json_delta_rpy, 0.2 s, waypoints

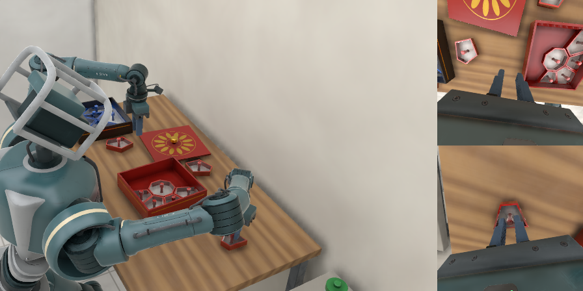R 526 -141 42, 0 1 -100, -48 88 1, 19. L 419 330 176, 0 0 -100, -9 -100 0, 26. Base. Camera -192 -1029 1103, 48 68 -55, 85 -53 9

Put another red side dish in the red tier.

{"right": {"position": {"x": -0.1, "y": 0.3, "z": 0.3}, "grip": 0.00}, "base": {"forward": 0.0, "left": 0.1, "turn_left": 0.0}}
